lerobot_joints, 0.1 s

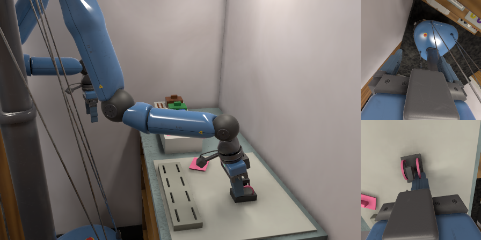R joints 42 11 81 7 -79 -29, 453 -515 47, 25 -7 -97, -24 -97 0, 3. L joints -4 -45 130 0 -85 4, 165 210 64, 0 0 -100, 0 -100 0, 94. Torso joints 830. Base. Camera -62 -1143 617, 41 82 -40, 90 -44 2
{"right_j1.pos": 42.0, "right_j2.pos": 11.2, "right_j3.pos": 81.3, "right_j4.pos": 7.0, "right_j5.pos": -79.0, "right_j6.pos": -28.6, "right_grip.pos": 3, "left_j1.pos": -4.1, "left_j2.pos": -44.7, "left_j3.pos": 130.0, "left_j4.pos": 0.0, "left_j5.pos": -85.2, "left_j6.pos": 4.2, "left_grip.pos": 100, "t1.pos": 830.2, "forward.pos": 0.0, "left.pos": 0.0, "turn_left.pos": 0.0}

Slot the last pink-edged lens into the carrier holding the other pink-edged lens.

{"right_j1.pos": 42.0, "right_j2.pos": 11.2, "right_j3.pos": 81.2, "right_j4.pos": 7.0, "right_j5.pos": -79.0, "right_j6.pos": -28.6, "right_grip.pos": 14, "left_j1.pos": -4.2, "left_j2.pos": -44.7, "left_j3.pos": 130.0, "left_j4.pos": 0.0, "left_j5.pos": -85.3, "left_j6.pos": 4.3, "left_grip.pos": 100, "t1.pos": 830.2, "forward.pos": 0.0, "left.pos": 0.0, "turn_left.pos": 0.0}
